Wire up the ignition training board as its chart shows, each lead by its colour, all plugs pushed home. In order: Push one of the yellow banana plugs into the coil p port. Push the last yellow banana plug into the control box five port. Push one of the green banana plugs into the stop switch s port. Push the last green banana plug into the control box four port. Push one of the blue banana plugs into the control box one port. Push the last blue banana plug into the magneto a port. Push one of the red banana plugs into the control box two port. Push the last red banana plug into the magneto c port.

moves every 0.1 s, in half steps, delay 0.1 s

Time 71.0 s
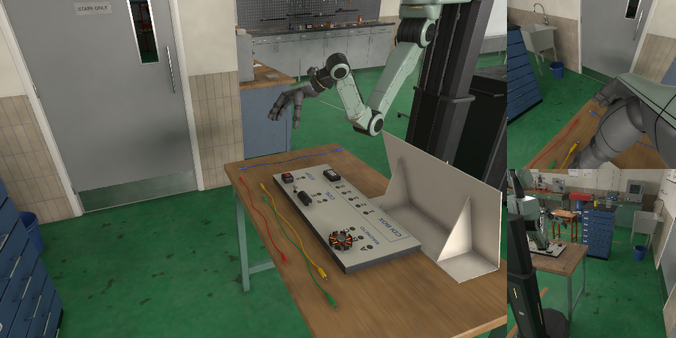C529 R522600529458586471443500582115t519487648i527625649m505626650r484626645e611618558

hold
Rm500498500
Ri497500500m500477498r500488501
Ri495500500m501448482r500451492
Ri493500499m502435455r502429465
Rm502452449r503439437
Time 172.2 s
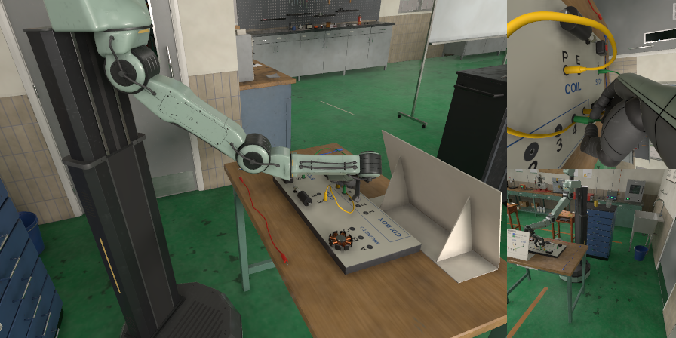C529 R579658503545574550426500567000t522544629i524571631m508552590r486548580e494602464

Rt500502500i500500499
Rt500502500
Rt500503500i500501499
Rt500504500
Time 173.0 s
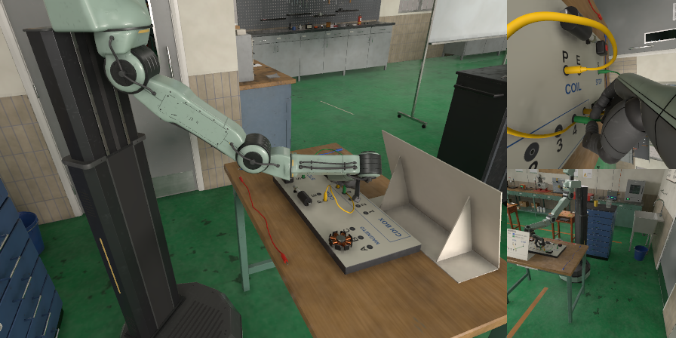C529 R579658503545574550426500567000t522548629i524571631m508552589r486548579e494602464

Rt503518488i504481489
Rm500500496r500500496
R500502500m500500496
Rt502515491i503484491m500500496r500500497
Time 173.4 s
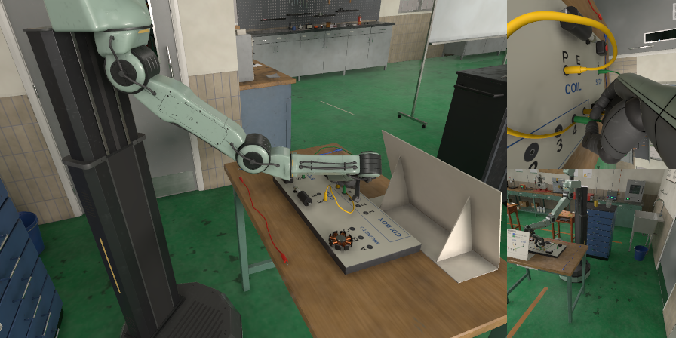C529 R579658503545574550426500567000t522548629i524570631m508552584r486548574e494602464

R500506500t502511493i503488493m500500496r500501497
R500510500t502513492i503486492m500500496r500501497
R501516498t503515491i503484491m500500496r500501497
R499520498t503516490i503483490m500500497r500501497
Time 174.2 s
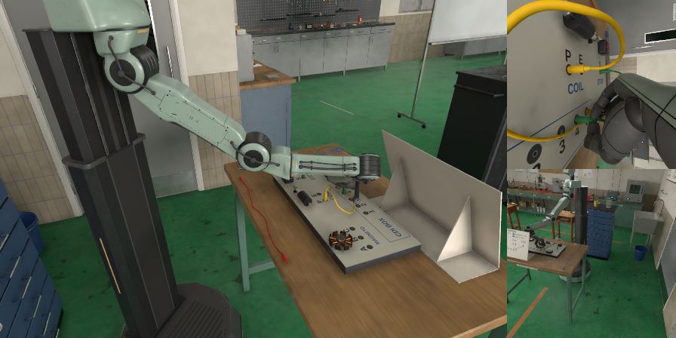C529 R579660503545574550426500567000t520549628i524570630m508553576r486551568e495601464

hold
hold
hold
hold
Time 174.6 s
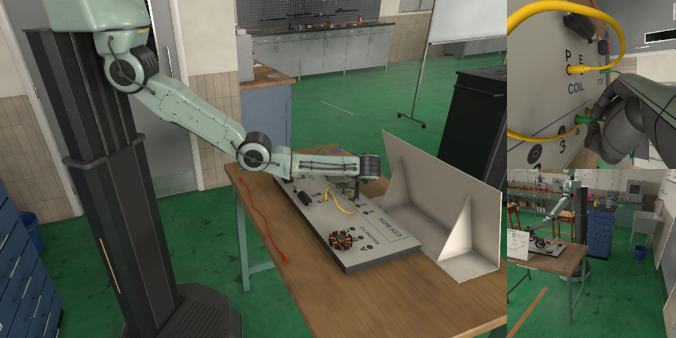C529 R579660503545574550426500567000t520549628i524570630m508554575r486552568e495601464

hold
R499510498
R500502500500500500500i504482490
R500500500t504510493i502488493m500499503r500499502
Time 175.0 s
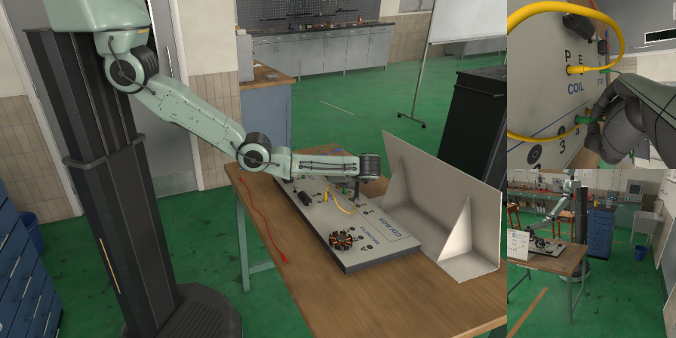C529 R579660503545574550426500567000t520549628i524570630m508554575r486552568e494601464

Rt503497499i501499498m500498509r500497507
Rt502488500i499507500m500499508r500498508
R499500498t502486501i499509501m500498510r500499507
Rt501488501i499509501m499501510r500499506
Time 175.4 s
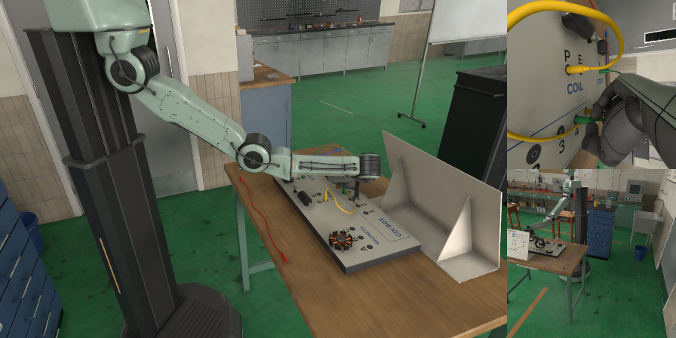C529 R579660503545574550426500567005t522539628i524575630m508552584r486550576e494602464

Rt500495501i499503501m499501509
Rm499502506
R498498499t500501500i500499500
R486480487
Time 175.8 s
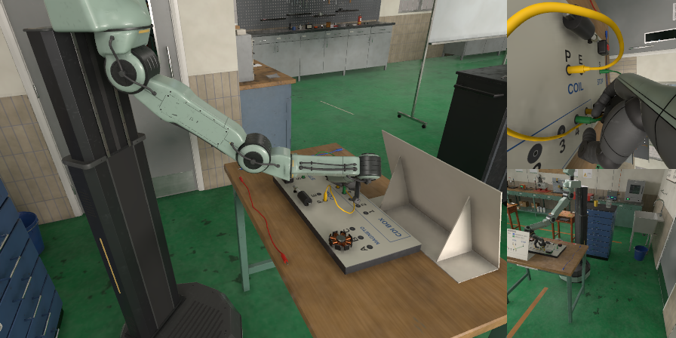C529 R579659503545574550426500567012t522534629i523578631m507553593r487548580e494602464

R476460476
R469446465499500498500m500500499
R463438461501502496500m500499498
R466444470500506494500m500499497
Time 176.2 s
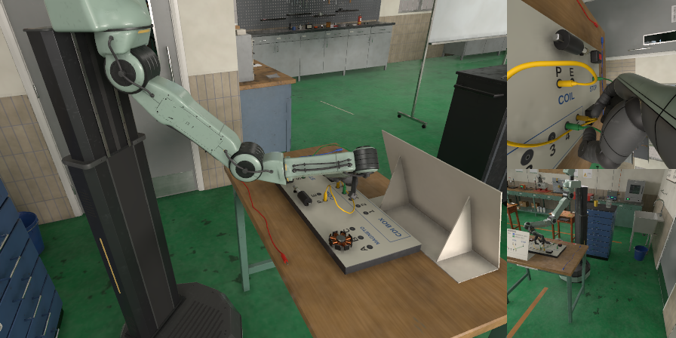C529 R572648496547573549426502568011t523535629i523578631m507553592r487548580e486610461

R476458488499510488500
R480468502497514482500m500500498
R480468523499516482500
R478462567503520491500
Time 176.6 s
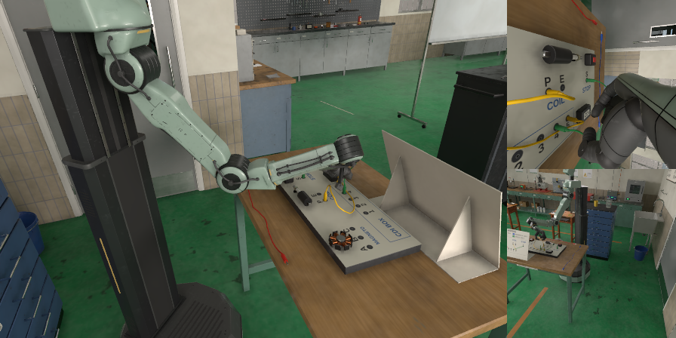C529 R567640496560568542434511575011t523535629i523578631m507552590r487548580e475620462

R476462603508524500500
R472468617512522507500
R464476617516518512500
R454484614518516518500
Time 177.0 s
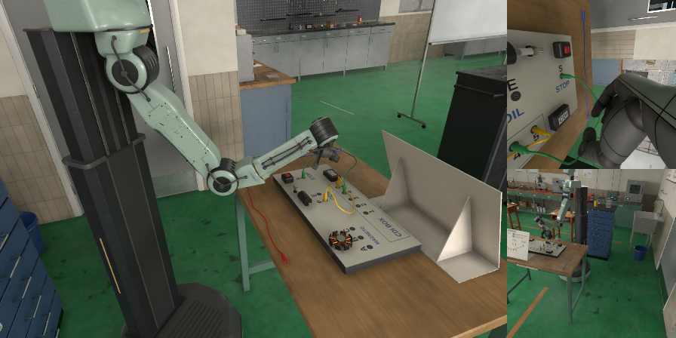C529 R561632520563568537448503585011t523535629i523578630m507552590r487548580e466626472

R444492606515514523500
R434502601513512530500
R426512595512510534500
R419520586509506537500
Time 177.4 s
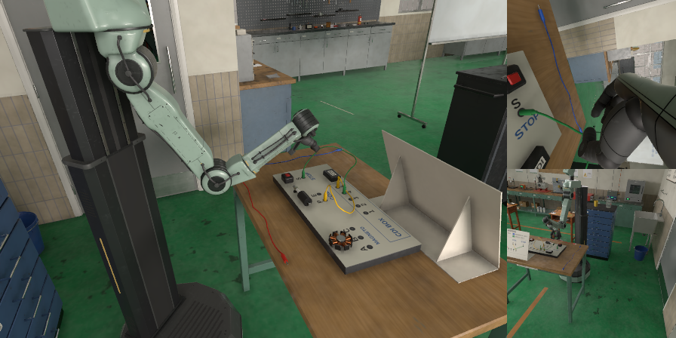C529 R546633542551577537459484590011t523535629i523578630m507552590r487548580e458630480

R414526577504504541500
R410530568501504546500
R408534563495502547500
R406538557489500549500
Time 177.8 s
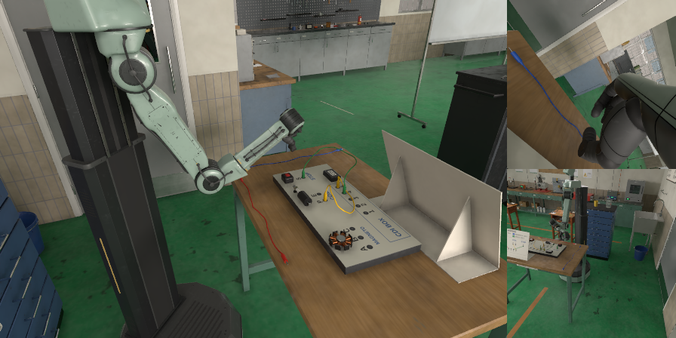C529 R525640558524591535470473591011t523535629i523578630m507552590r487548580e452632485

R406540549484498553500
R406540542478498552500
R411540537474496552500
R417542531471496550500
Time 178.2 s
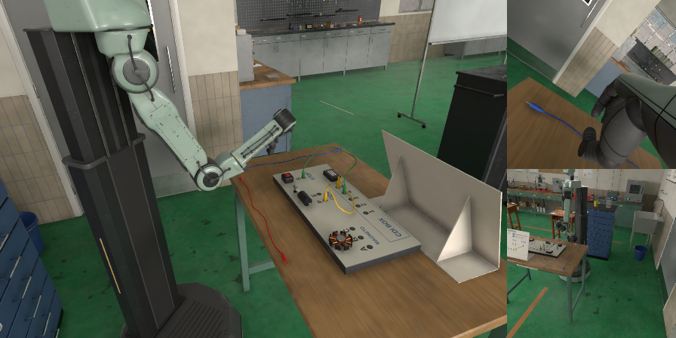C529 R502650567486597519479479595011t523535629i523578631m507552590r487548580e451631490

R432542524469496549500
R453546518467498545500
R473550514470500540500
R490550507479500529500
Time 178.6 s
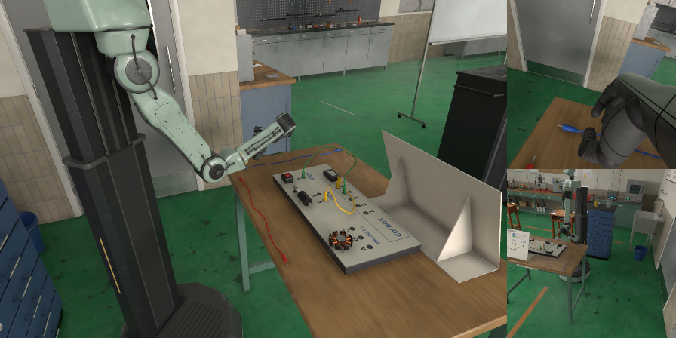C529 R489660571453588495482496598011t523535629i523578630m507552590r487548580e456627498

R499540502488500516500
R500520500
hold
hold
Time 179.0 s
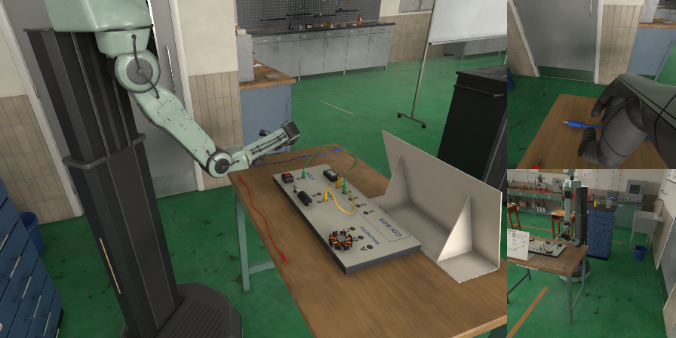C529 R489665571446584490482500598011t523535629i523578630m507552590r487548580e458626500

hold
R482512501500506500500
R464524504500512500500
R459524504500512500500
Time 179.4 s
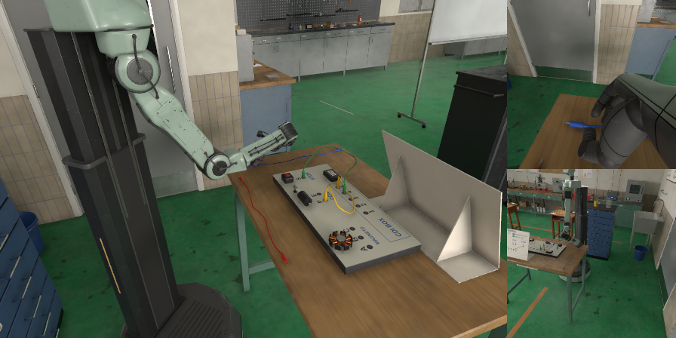C529 R485668571446584493486500599011t523535629i523578630m507552590r487548580e453628497

R468522503500510500500
R480522504
R488522501
R496518501
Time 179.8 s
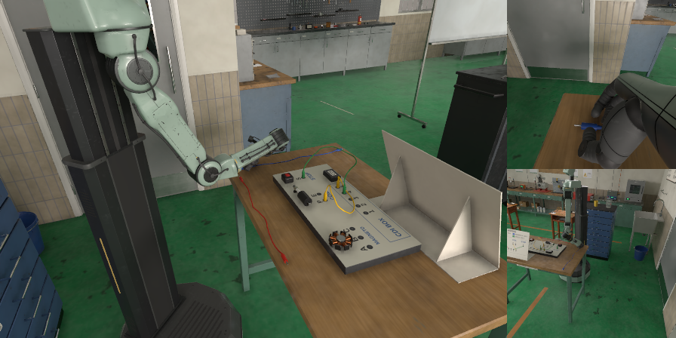C529 R480673572446584495491500600011t523535629i523578631m507552590r487548580e448631495

R498514499
R499508498
hold
hold
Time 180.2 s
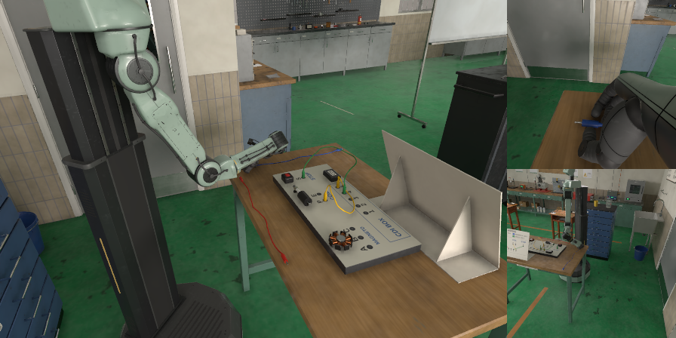C529 R479674572446584495491500600011t523535629i523578631m507552590r486548580e448631495

Rt499501500i500498500
Rt499504500i500495500
R500504500
Ri501495500
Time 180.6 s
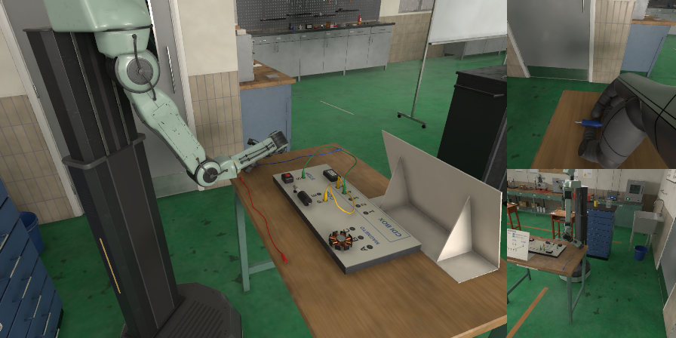C529 R479674572446584495491500600006t523538629i524574631m507552589r486548580e448631495

Rt500502500i501495500
Ri501495500
Rt499502500i500495500
Rt499503500i500495500
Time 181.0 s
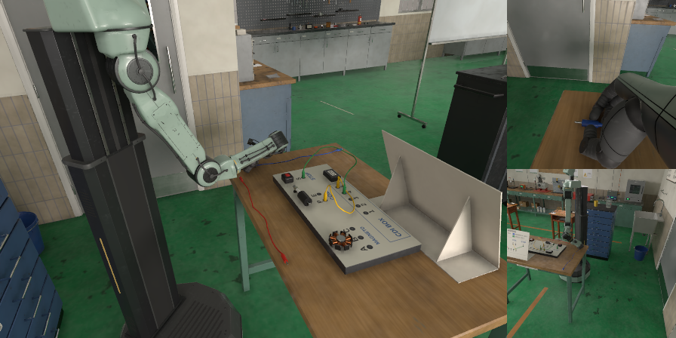C529 R479674572446584495491500600001t523540629i525569631m507552589r486548579e448631495

Rt499504500i500495500
Rt500502499i501497498
Rt501510495i502490494m500500497r500500498
Rt502517491i504483490m501500496r500500496
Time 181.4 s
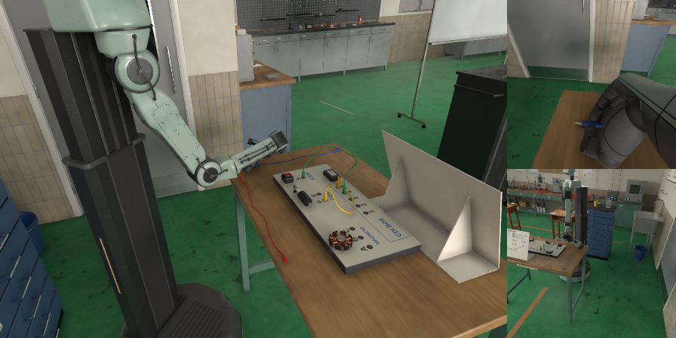C529 R479674572446584495491500600000t523541628i525566630m508552589r486548579e448631495

Rt502519490i503482489
R499504498t502519490i504483489m500500496r500500496
Rt502520490i504482489m500500496r500500497
Rm500500496r500500497
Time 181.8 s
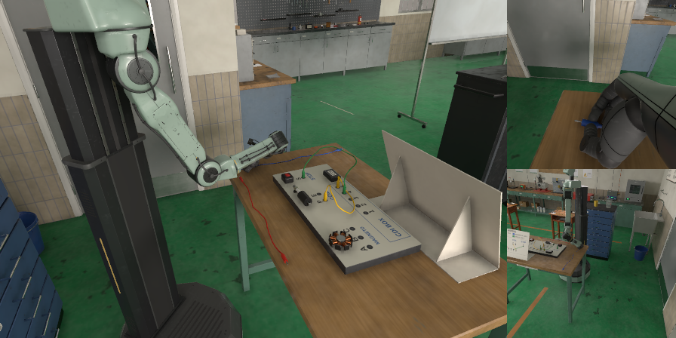C529 R480675572446584495491500600000t523542629i525566631m508552583r486549574e448631495

R499502498m500500496r500501497
R498496499
R498488499m500500496r500501497
R500476500t502518490i504483489r500501497
